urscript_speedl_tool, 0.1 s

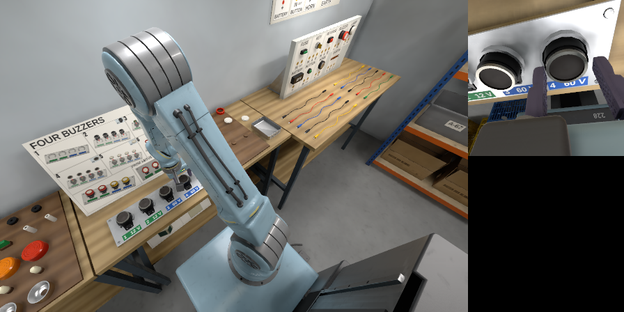R -219 617 387, 0 100 -1, 76 1 65, 48. Base. Camera 1467, 0 77 64, 100 0 0

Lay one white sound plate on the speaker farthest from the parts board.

speedl(in_tool([0.011, 0.001, -0.081, 0.00, 0.00, 0.00]), a=5)
rq_move(87)
set_base([0.000, 0.000, 0.00])
